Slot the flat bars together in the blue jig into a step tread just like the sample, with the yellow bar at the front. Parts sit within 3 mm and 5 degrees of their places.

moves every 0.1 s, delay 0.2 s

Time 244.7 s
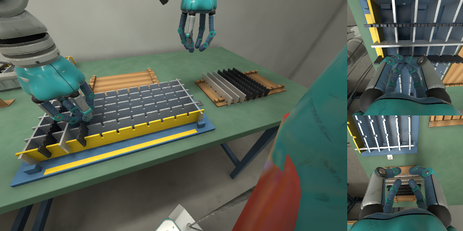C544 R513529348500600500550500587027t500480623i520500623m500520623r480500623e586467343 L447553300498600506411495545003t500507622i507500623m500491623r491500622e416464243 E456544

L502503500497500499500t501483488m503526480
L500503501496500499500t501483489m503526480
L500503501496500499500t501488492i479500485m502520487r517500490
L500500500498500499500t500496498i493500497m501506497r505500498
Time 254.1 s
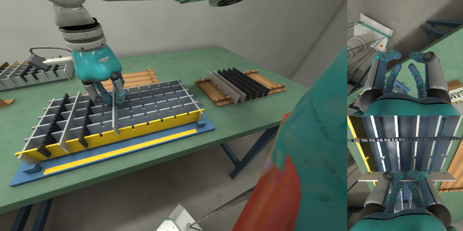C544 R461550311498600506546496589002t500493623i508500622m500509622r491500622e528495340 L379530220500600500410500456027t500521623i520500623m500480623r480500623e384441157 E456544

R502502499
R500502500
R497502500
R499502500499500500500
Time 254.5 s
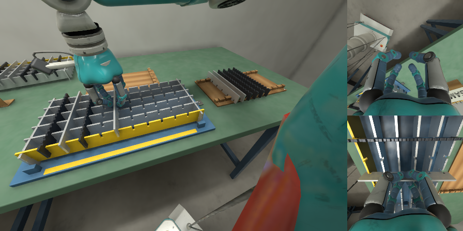C544 R461552311498600506546496589003t500493623i508500622m500509622r491500622e528495340 L379530220500600500410500456027t500521623i520500623m500480623r480500623e384441157 E456544

R502502499498500499500
R503503500498500499500
R502503500497500499500
R501504501496500499500
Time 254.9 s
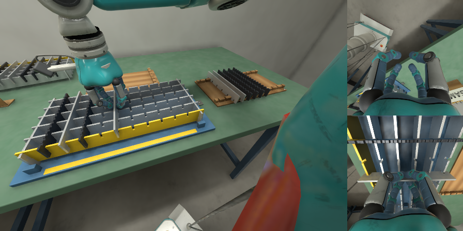C544 R461553311499600504546497589002t500493623i508500622m500509622r491500622e528496339 L379530220500600500410500456027t500521623i520500623m500480623r480500623e384441157 E456544

R500506501496500499500t500513492i481499487m500481488r519499488
Rt500504498i494500497m500494497r506500497
Rt500499500i501500500m500501500r499500500
R501504499t500498500i502500500m500502500r497500500
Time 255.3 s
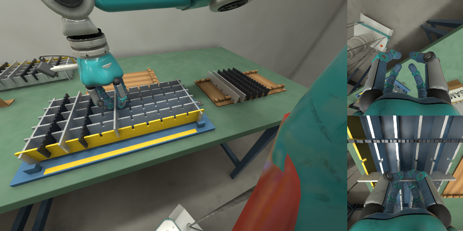C544 R460554312500600499545501589003t500493623i508500622m500509622r492500622e528497340 L379530220500600500410500456027t500521623i520500623m500480623r480500623e384441157 E456544

Rt500497500i503500500m500503500r496500501
Rt500496500m500503500r496500501
Ri502500499r496500501
R502503498500500499500t500502500i495500498m500494498r501500500
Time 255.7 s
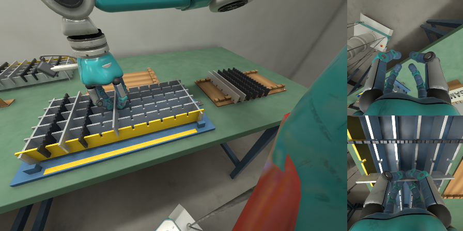C544 R460554312500600499546501589007t500491622i511500623m500511623r490500621e528497339 L379530220500600500410500456027t500521623i520500623m500480623r480500623e384441157 E456544

Rt500510496i484500491m500483491r513500493
Rt500516490i475500484m500475483r522500486
Rt500518488i475500482m500475482r523500484
Ri476500483m500477483
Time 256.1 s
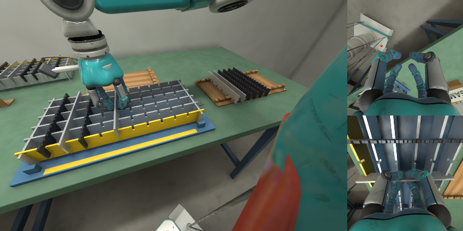C544 R461555312501600499546501589005t500491622i509500622m500510622r490500621e528497339 L379530220500600500410500456027t500521623i520500623m500480623r480500623e384441157 E456544

Rt500516489
R501500498
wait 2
R501500498501500501500
R500498497503500502500
R499495497506500503500
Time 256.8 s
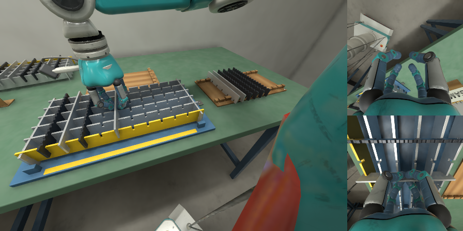C544 R461555312500600499546501589003t500492621i509500621m500509621r491500620e528497339 L379530220500600500410500456027t500521623i520500623m500480623r480500623e384441157 E456544

R499494497507500503500
R501495498
R503498498
R504501499499500500500t500515490i478499484m499479485r521499485
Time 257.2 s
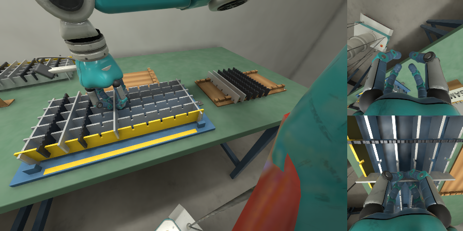C544 R460554311497600507546495589003t500492621i508500621m500509622r491500621e528496339 L379530220500600500410500456027t500521623i520500623m500480623r480500623e384441157 E456544

R503503499498500499500i479499485m499479486r520499486
R502504499497500499500t500516489i476499483m499477484r523499484
R501506500496500499500i476499483m499477484r522499484
R500507500496501498500t500509494i486499491m499487492r513499492
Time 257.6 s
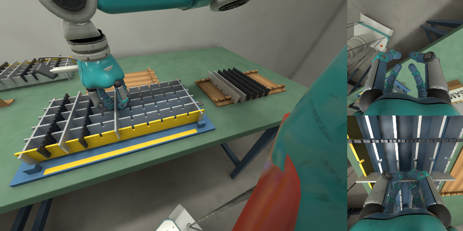C544 R461554311497600505546497589003t500492621i508500621m500509622r491500620e529496340 L379530220500600500410500456027t500521623i520500623m500480623r480500623e384441157 E456544

R500499500500500500500t500501499i499500499m500499499r501500499
R501496499500500500500t500499500i501500500m500501500r498500500
R501497499500500500500t500498500i502500500m500502500
Rt500499500r499500500
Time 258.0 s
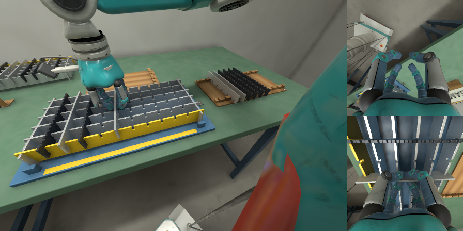C544 R461554312497600503545499589005t500491622i509500622m500510622r490500621e529497339 L379530220500600500410500456027t500521623i520500623m500480623r480500623e384441157 E456544

hold
hold
R501499498t500497501i503500501m500502501r494500503
R501499498499500499500t500505498i492500496m500491496r505500498
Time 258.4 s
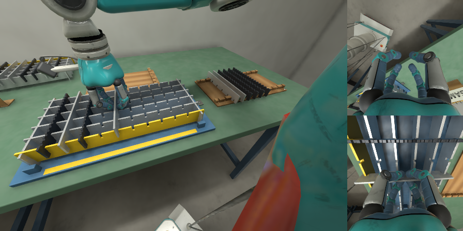C544 R461554312498600502546499589008t500490622i511500622m500511622r489500620e529496339 L379530220500600500410500456027t500521623i520500623m500480623r480500623e384441157 E456544

Rt500512493i482500489m500481488r516500491
Rt500517489i475500483m500475482r523500484
Ri478500485m500478484r521500485
Ri479500485
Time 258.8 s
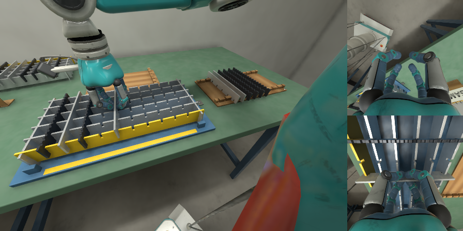C544 R461554312499600501546499589004t500492621i509500621m500509621r491500620e529496339 L379530220500600500410500456027t500521623i520500623m500480623r480500623e384441157 E456544

hold
Rr521500485
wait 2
R501496499
R501494499501500501500
R501493499
R501493499
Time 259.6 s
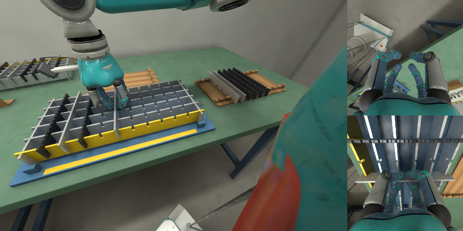C544 R461554312499600501546499589003t500492621i509500620m500509621r491500620e529496339 L379530220500600500410500456027t500521623i520500623m500480623r480500623e384441157 E456544

R501492499501501500500
R500492500
R500493500501500500500
R500493500501500501500
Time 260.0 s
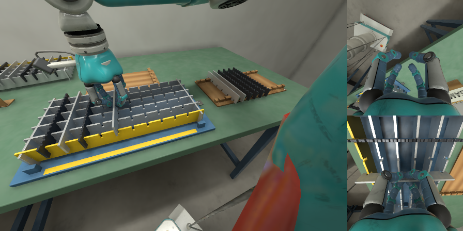C544 R461552311498600503546499589003t500492621i509500620m500509621r491500620e528495340 L379530220500600500410500456027t500521623i520500623m500480623r480500623e384441157 E456544

R501493499502500501500
R501492499
R501492499501500500500
R500493499501500500500
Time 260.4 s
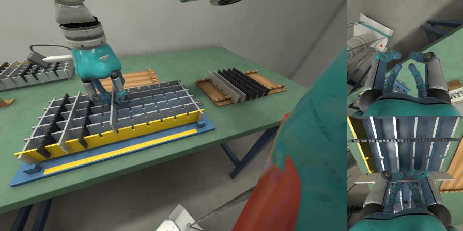C544 R461549312497600504546497589003t500492621i509500620m500509621r491500620e528494340 L379530220500600500410500456027t500521623i520500623m500480623r480500623e384441157 E456544

R500493499
R501494499501500501500
hold
hold
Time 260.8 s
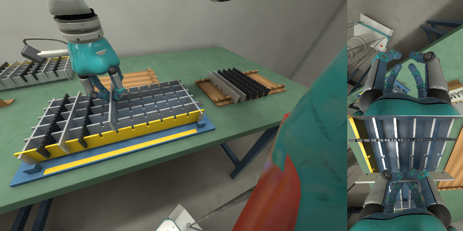C544 R461547311497600506546496589003t500492621i509500620m500509621r491500620e528492341 L379530220500600500410500456027t500521623i520500623m500480623r480500623e384441157 E456544

hold
R500500499
R500502500501500499500
R499503500
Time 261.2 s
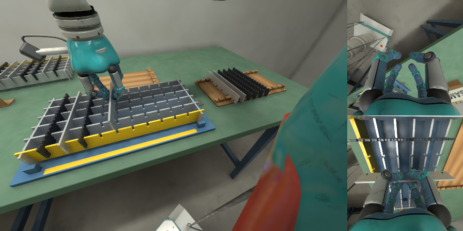C544 R461546311496600507546496589003t500492621i509500620m500509621r491500620e528492341 L379530220500600500410500456027t500521623i520500623m500480623r480500623e384441157 E456544

R499503500501500500500
R500504500501500500500
R502504499
R503503499
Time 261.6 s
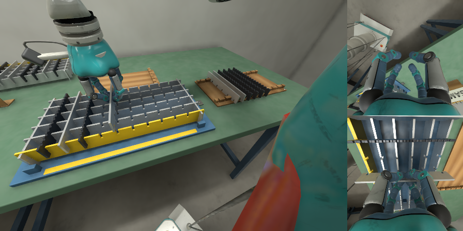C544 R460548312497600508546494589003t500492621i509500620m500509621r491500620e527493340 L379530220500600500410500456027t500521623i520500623m500480623r480500623e384441157 E456544

R504502499
R501502500
R498502500
R498502499
